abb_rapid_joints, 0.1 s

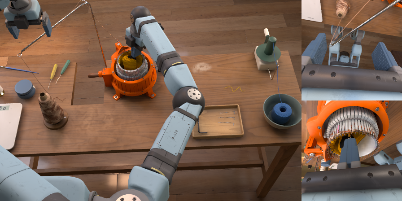R joints 76 26 -69 54 84 -98 -106, 770 -274 935, -15 18 -97, -75 -66 -1, 0. L joints 115 14 -95 75 -67 98 -118, 627 28 1228, 0 0 -100, 0 -100 0, 94. Torso joints 251. Camera -175 -382 2021, 55 4 -84, -2 -100 -6
T_ROB_R: MoveAbsJ [75.8,26.3,-68.6,54.0,84.2,-97.6,-105.5], vmax, fine, tool0;
T_ROB_R: g_MoveTo 0.0;
T_ROB_L: MoveAbsJ [115.2,13.9,-94.9,75.1,-66.7,97.5,-118.3], vmax, fine, tool0;
T_ROB_L: g_MoveTo 94.0;
Set_torso [250.7];

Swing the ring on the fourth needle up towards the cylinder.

T_ROB_R: MoveAbsJ [75.4,26.3,-68.6,54.2,84.2,-97.4,-105.4], vmax, fine, tool0;
T_ROB_R: g_MoveTo 0.4;
T_ROB_L: MoveAbsJ [115.2,13.8,-94.9,74.9,-66.7,97.5,-118.4], vmax, fine, tool0;
